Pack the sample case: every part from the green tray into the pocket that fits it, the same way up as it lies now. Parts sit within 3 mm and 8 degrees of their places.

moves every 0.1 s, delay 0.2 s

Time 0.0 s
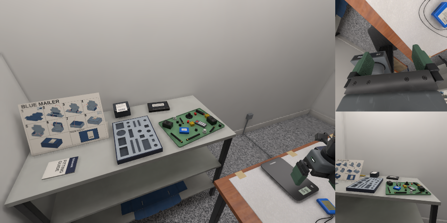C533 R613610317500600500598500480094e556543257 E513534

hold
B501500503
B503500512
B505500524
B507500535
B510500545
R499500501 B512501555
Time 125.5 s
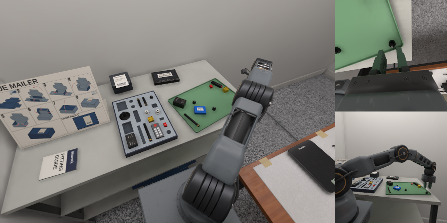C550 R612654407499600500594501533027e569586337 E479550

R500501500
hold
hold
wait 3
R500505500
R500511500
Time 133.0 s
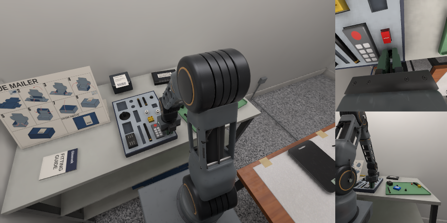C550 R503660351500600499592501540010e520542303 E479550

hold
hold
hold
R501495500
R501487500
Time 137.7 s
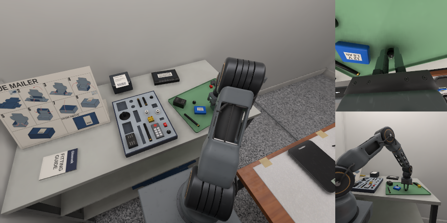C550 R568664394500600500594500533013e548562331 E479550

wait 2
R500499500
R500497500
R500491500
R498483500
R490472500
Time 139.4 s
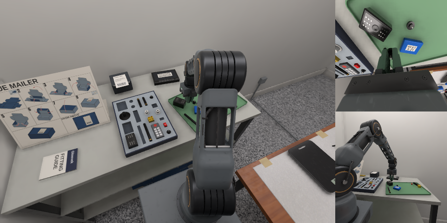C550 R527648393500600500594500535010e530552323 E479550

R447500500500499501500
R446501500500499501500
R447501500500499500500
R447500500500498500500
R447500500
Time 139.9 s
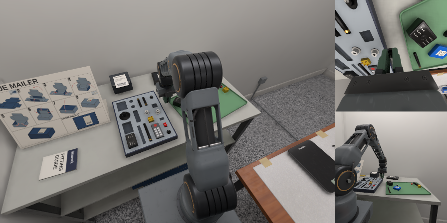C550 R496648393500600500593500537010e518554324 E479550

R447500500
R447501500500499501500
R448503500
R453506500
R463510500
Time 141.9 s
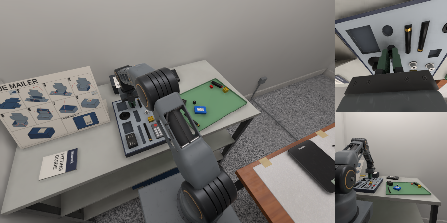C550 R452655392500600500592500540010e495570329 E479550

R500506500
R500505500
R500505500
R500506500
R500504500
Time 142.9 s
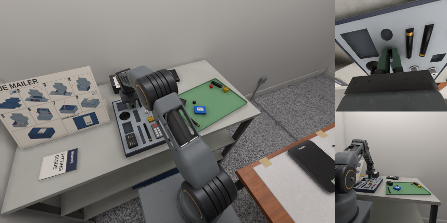C550 R452660393500600500592500540010e494572330 E479550

hold
hold
hold
hold
R500495500
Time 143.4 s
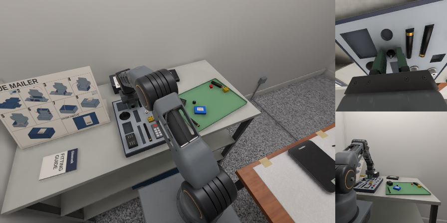C550 R452660393500600500592500540027e494572330 E479550

R501487500
R512482502
R530481504
R544485506500501500500
R551493507
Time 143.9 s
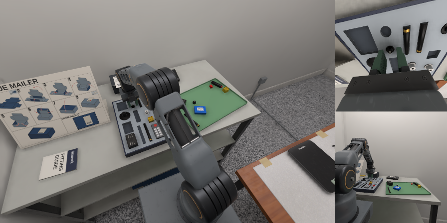C550 R454655393500600500592500540027e496569329 E479550

R553499508499501500500
R554500508499502500500
R554500508500502499500
R554500507
R554500508500502500500
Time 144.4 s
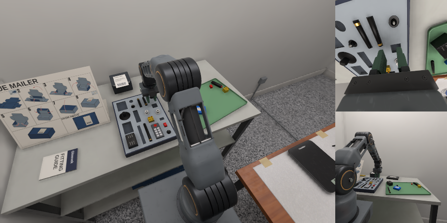C550 R481651397499600500593501538027e509561328 E479550

R554500508500502500500
R554500508
R554500507500502499500
R553500507
R552500508
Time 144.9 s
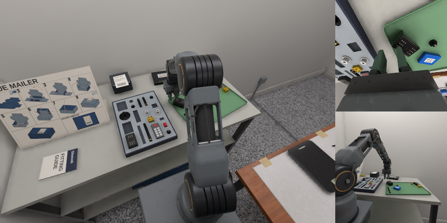C550 R512651402499600500593501536027e523559330 E479550

R545502507500501500500
R535505505
R522507503
R513507502
R506506501
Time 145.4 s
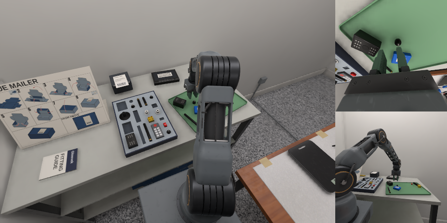C550 R537652406499600500594501533027e533561332 E479550

R502504500
R500502500
R500501500
R500501500
hold
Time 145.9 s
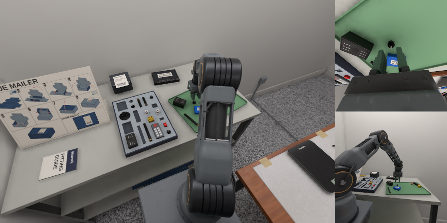C550 R541655406500600500594500533027e535562334 E479550

hold
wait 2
R500505500
R500510500
R500516500
R500518500
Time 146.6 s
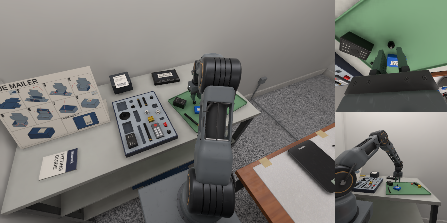C550 R541656406500600500594500533027e535563334 E479550

R500515500
R500510500
hold
hold
hold
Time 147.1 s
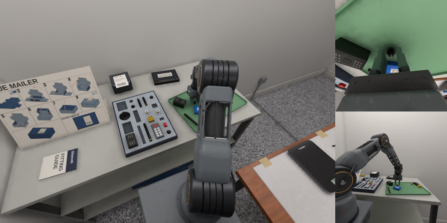C550 R541664406500600500594500533027e536566337 E479550

R500500500
R500500500500500500473
hold
hold
hold
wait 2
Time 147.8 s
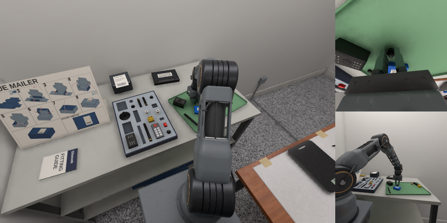C550 R541664406500600500594500533015e536566337 E479550

hold
hold
R500498500
R500491500
R498482500
R490471500
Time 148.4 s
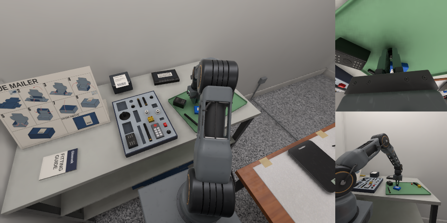C550 R541663406500600500594500533010e536566337 E479550

R480465500
R465473499
R453485498500499500500
R447494498
R446498499500498500500
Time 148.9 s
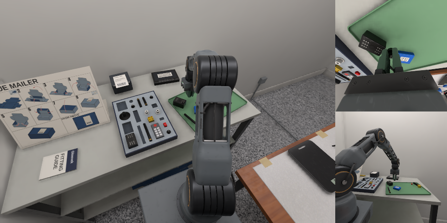C550 R529649406500600500594500533010e531560332 E479550

R446500499
R446500499500499501500
R447500499500498501500
R447500498
R446500499500499500500
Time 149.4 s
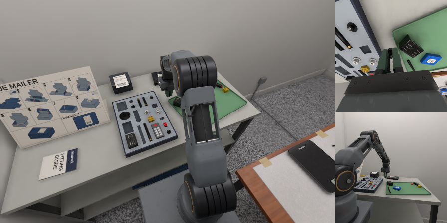C550 R499648405500600500593500536010e518561331 E479550

R447500499500498500500
R447501499
R446501498500499501500
R448503498
R452505499500499500500
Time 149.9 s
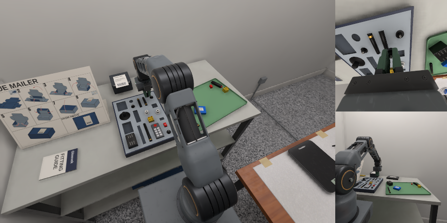C550 R469648404500600500592500539010e505567332 E479550

R462510499
R475513499
R487512500
R494509501
R498506500
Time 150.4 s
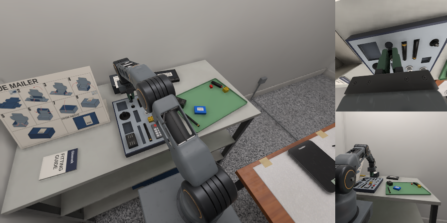C550 R448653403501600500592500540010e493579335 E479550

R500503500
R500502500
hold
hold
hold
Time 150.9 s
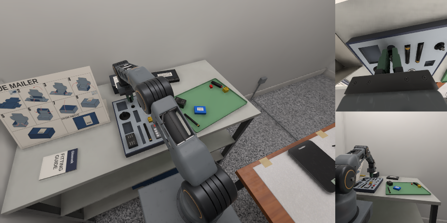C550 R447656403500600500592500540010e492582335 E479550

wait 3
R501501500
R501504500
R500505500
R500506500
R500506500
R500505500
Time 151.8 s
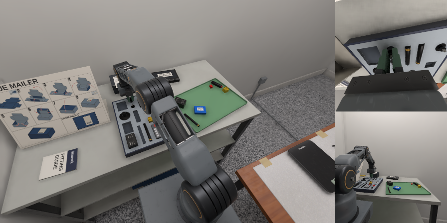C550 R447657403500600500592500540010e492582335 E479550

R500505500
R500504500
hold
hold
R500500501500500501519
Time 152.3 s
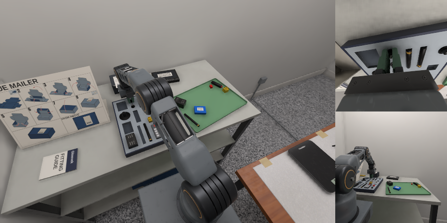C550 R447660403500600500592500540010e491583336 E479550

hold
hold
R500500500
hold
hold
hold
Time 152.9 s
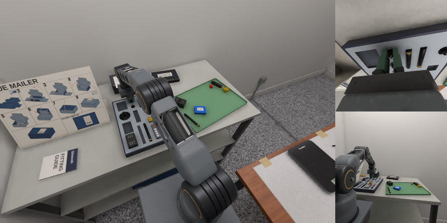C550 R447660403499600500592501540017e492583336 E479550

hold
R500498500
R500491500
R504483501500499499500
R517477505500497498500
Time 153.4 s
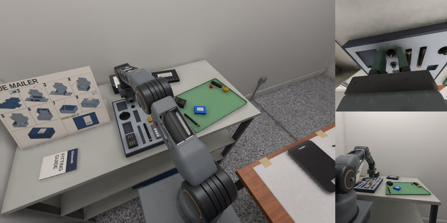C550 R447659403499600500592501540029e492583336 E479550

R531478509501495497500
R543487513501491495500
R550496515501487493500
R552500516501485492500
R553499516500484491500
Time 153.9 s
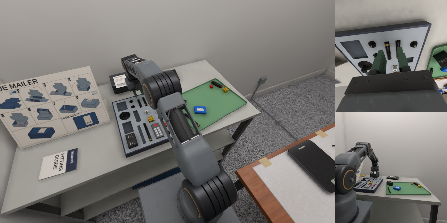C550 R463650408506600501586494550029e497576336 E479550

R552499516500482490500
R552500516499481489500
R552500516499481489500
R553500517498480488500
R553499517497480487500
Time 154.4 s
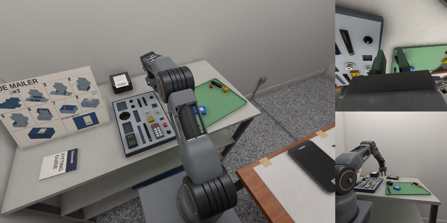C550 R492649417522597506563481576029e507574338 E479550

R552499516496480487500
R553499516495480486500
R553499516495480486500
R552499516494481487500
R552499517493483487500
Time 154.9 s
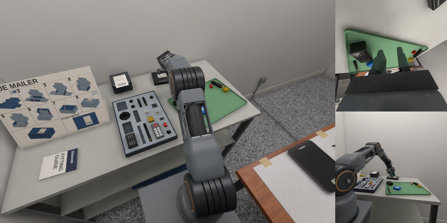C550 R521649426542590511524477595029e516576342 E479550

R552499517493484487500
R551499516493485488500
R552499516494486489500
R551500516494488489500
R548500515494490491500
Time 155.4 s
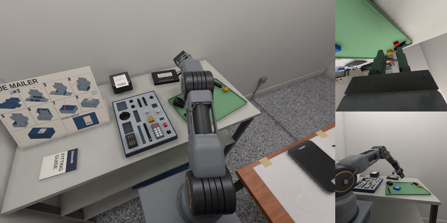C550 R550648436557580516488489599029e525582347 E479550

R544501514496492493500
R534504511498495495500
R522507508499498497500
R511507505
R505506502
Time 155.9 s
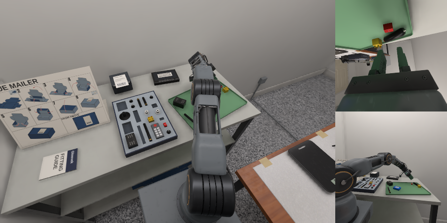C550 R573650443565574518473501596029e535594351 E479550

R502504501
R501503501
hold
hold
R500500500
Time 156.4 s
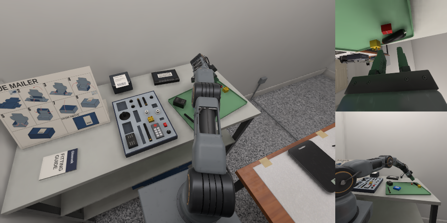C550 R576652444565573518473501596029e537599352 E479550

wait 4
R500506499
R499512499500499500500
R499517500
R500520500
R500517500
R500511500
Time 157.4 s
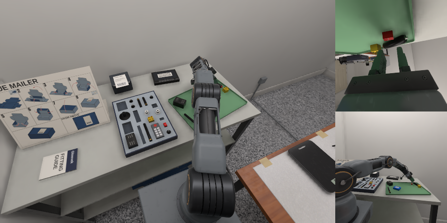C550 R576657444565573519472501596029e537600352 E479550

hold
hold
R500500500
hold
R500500500500500500471
R500500500
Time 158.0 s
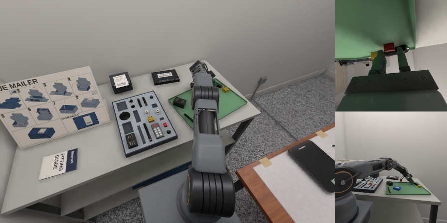C550 R576662444565573519472500596029e537603353 E479550

hold
hold
hold
hold
hold
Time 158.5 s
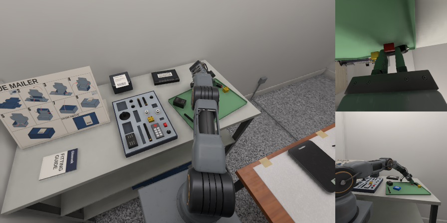C550 R576662444565573519472500596021e537603353 E479550

hold
R500498500
R500491500
R499482499
R493471493500503500500
R485464486500506500500
R474471476500510500500
R465484467499515500500
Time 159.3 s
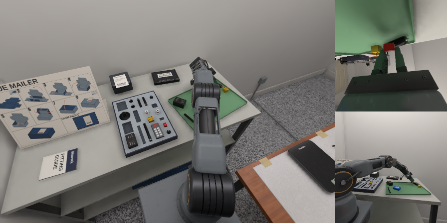C550 R574655442566573518474500596021e536597352 E479550

R461493462499519500500
R459498461500522500500
R459500461500525500500
R458501460499526500500
R458501460499527501500
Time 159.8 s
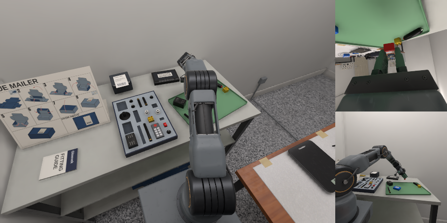C550 R556646425568573498503500600021e527581346 E479550

R458500461500527501500
R457500460499528500500
R456501460499528500500
R456501461499527500500
R457500462499525500500
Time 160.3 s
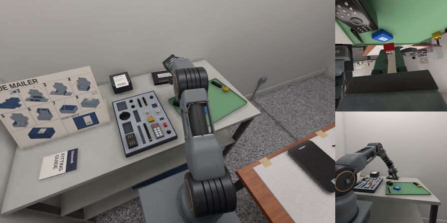C550 R533646403559573466551500586021e518577343 E479550

R456500462500524501500
R456500462500522501500
R458503464499519500500
R461506467499516500500
R469510474500511501500
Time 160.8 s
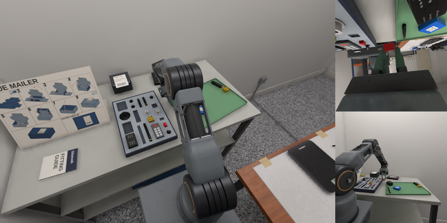C550 R510646381537573443584500555021e512570338 E479550

R479513482500506501500
R488513490
R495510496
R499506499
R500503500
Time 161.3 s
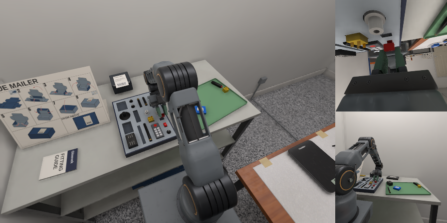C550 R495651368527573437592500540021e508568334 E479550

R500502500
hold
hold
hold
hold
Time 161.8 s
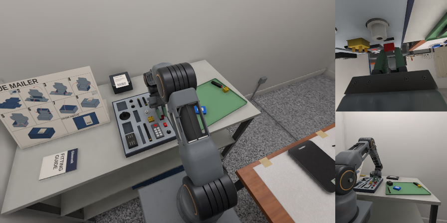C550 R495653368527573437592501540021e507569335 E479550

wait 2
R500501500
R500504501
R500506501
R500506500
R500505500
R500505500
R500504500
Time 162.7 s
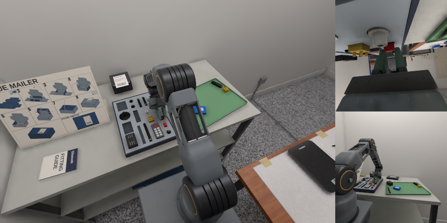C550 R495655368527573437592501540021e507570336 E479550

R500502500
hold
hold
R500500500500500500510
R500500500500500500508
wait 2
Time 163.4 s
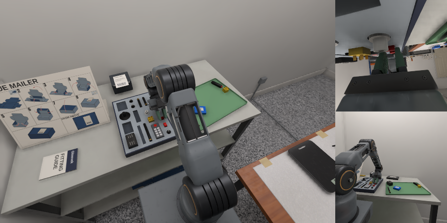C550 R495657368527573437592501540021e507571336 E479550

R500499500
R500495500
R500489500
R500488500
R500490500
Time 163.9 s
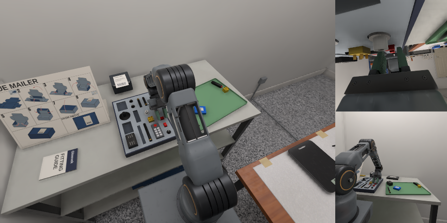C550 R495656368527573437592501540029e507570336 E479550

R500494500
hold
hold
hold
R506495500501499500496
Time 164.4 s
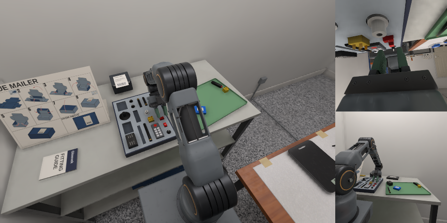C550 R495652368527573437592501540029e507568334 E479550

R514491501503499502500
R527492502510496508500
R539496503518493513500
R544499504523490515500
R543501505525488516500
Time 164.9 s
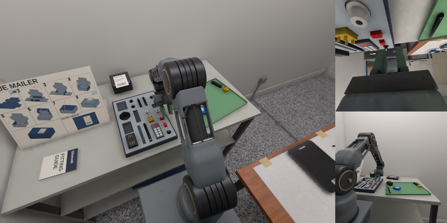C550 R504649369523581447590504544025e512562331 E479550

R542502505526488515500
R543503505525489513500
R539505504519491509500
R531508503512494505500
R519510501
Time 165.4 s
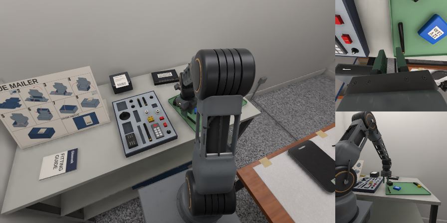C550 R528650372503600492577503564025e528546313 E479550

R510509500502500500500
R504507500
R501504500500500500500
R500502500
R500501501
